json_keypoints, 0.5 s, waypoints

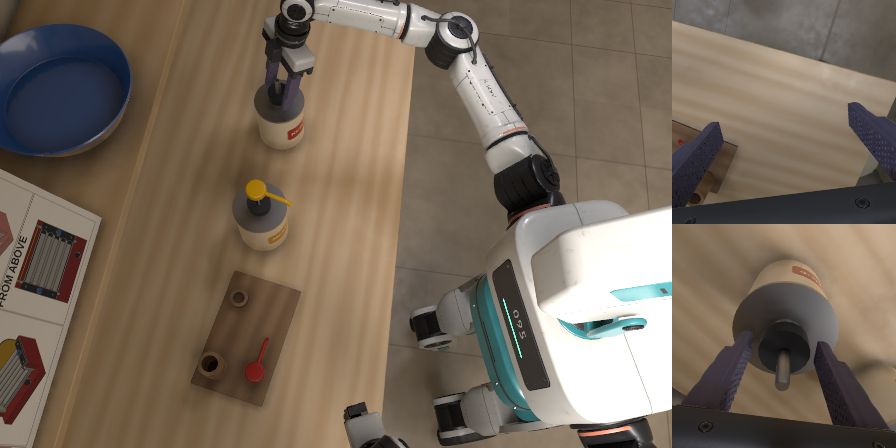R 447 -623 171, 20 7 -98, -35 94 0, 63. L 431 152 288, 0 0 -100, -8 100 0, 128. Base. Camera 510 95 1217, -11 -34 -93, -98 20 5
{"right": {"points": [423.7, -631.2, 288.4, 461.9, -661.9, 171.1, 433.0, -583.6, 171.0]}, "left": {"points": [430.7, 152.2, 407.6, 425.0, 225.9, 287.5, 437.5, 78.4, 287.6]}, "base": [0.0, 0.0, 0.000]}

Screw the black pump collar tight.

{"right": {"points": [448.8, -622.1, 290.5, 470.4, -657.6, 170.4, 426.6, -586.6, 170.5]}, "left": {"points": [430.7, 152.4, 407.4, 424.9, 226.0, 287.3, 437.4, 78.6, 287.5]}}
